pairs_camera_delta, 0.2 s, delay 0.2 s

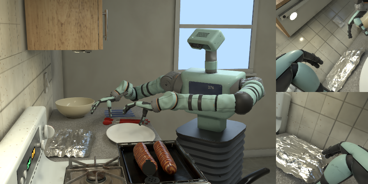R -195 117 1642, -19 94 -30, -96 -24 -15, 81, tips 13 -11 103, 18 89 104, 3 90 105. L -24 118 1412, -55 78 30, 80 59 -8, 75, tips 13 4 105, 18 -83 105, 3 -83 105. Camera 562, 1 -98 -20

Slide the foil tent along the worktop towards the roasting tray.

R: position x=-17 y=+1 z=-41 rotation rx=+15.2 ry=-6.5 rz=+21.0 thumb thumb_x=+0 thumb_y=+0 thumb_z=+0 index index_x=+0 index_y=+0 index_z=+0 middle middle_x=+0 middle_y=+0 middle_z=+0 | L: position x=+0 y=+0 z=+0 grip=-1 thumb thumb_x=+0 thumb_y=+0 thumb_z=+0 index index_x=+0 index_y=+0 index_z=+1 middle middle_x=+0 middle_y=+0 middle_z=+0
